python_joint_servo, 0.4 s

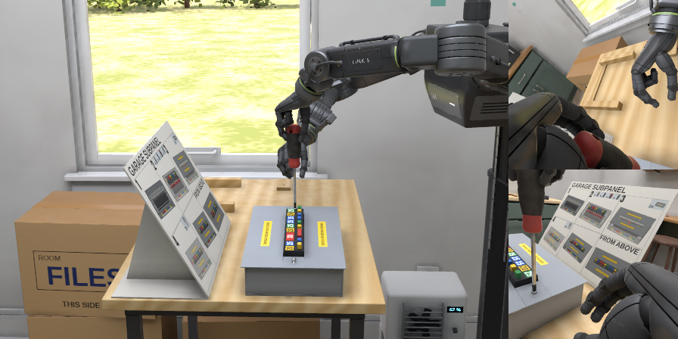R joints 62 41 -85 109 35 -32 79, 511 10 115, -3 59 -81, 94 28 17, 18, tips 13 24 104, 20 54 105, 5 55 105, -8 34 56, -18 33 50. L joints 112 49 -114 102 106 -43 -6, 542 141 242, 0 0 -100, -60 80 0, 26, tips 12 -20 104, 20 -58 105, 5 -58 105, -8 -36 47, -18 -35 43. Torso joints 751. Base. Camera 861 1698 619, -14 -95 -27, -99 15 -1
right.servo_j([1.082, 0.712, -1.482, 1.894, 0.608, -0.555, 1.384])
right.gripper.move(0.018)
right.move_thumb(0.013, 0.024, 0.104)
right.move_index(0.020, 0.054, 0.105)
right.move_middle(0.005, 0.055, 0.105)
right.move_ring(-0.008, 0.034, 0.056)
right.move_little(-0.018, 0.033, 0.050)
left.servo_j([1.954, 0.854, -1.990, 1.780, 1.847, -0.758, -0.103])
left.gripper.move(0.026)
left.move_thumb(0.012, -0.020, 0.104)
left.move_index(0.020, -0.058, 0.105)
left.move_middle(0.005, -0.058, 0.105)
left.move_ring(-0.008, -0.036, 0.047)
left.move_little(-0.018, -0.035, 0.043)
torso.move(0.751)
base.move(0.000, 0.000, 0.000)

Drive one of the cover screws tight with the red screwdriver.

right.servo_j([1.084, 0.712, -1.482, 1.895, 0.611, -0.555, 1.383])
left.servo_j([1.752, 0.719, -1.764, 1.408, 2.285, -1.192, -1.121])
left.gripper.move(0.011)
left.move_thumb(0.014, -0.040, 0.098)
left.move_index(0.020, -0.050, 0.104)
left.move_middle(0.005, -0.047, 0.101)
left.move_ring(-0.009, -0.036, 0.047)
left.move_little(-0.017, -0.034, 0.043)
